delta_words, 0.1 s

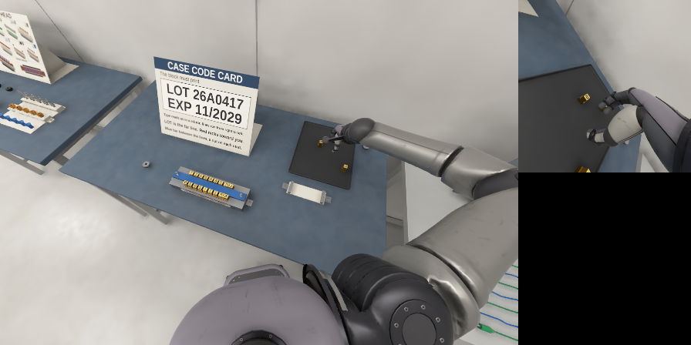R 282 556 460, 0 100 1, 15 -1 99, 41, tips 12 13 105, 20 66 105, 5 66 106, -8 34 55. Base. Head -10 59. Camera 644, 0 86 52, 100 0 0

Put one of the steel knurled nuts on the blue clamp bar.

R right 62 down 4 away 20 tipaway 1 ccw 1 close 1t500500500i500500500r500500500 B500500500
